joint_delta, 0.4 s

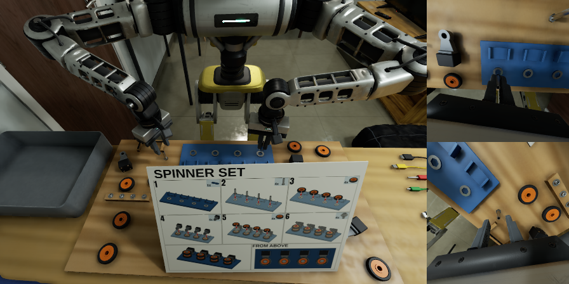R joints 94 64 -115 130 76 -72 7, 320 -239 83, 1 0 -100, 87 -50 0, 34. L joints 82 36 -104 127 -107 79 -97, 302 99 74, 0 0 -100, -17 -98 0, 8. Torso joints 410. Base. Camera 701 -24 593, -62 -6 -78, -5 100 -4

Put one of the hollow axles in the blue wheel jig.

R473487490481475519504500 L491494486489486489454492 B500500500
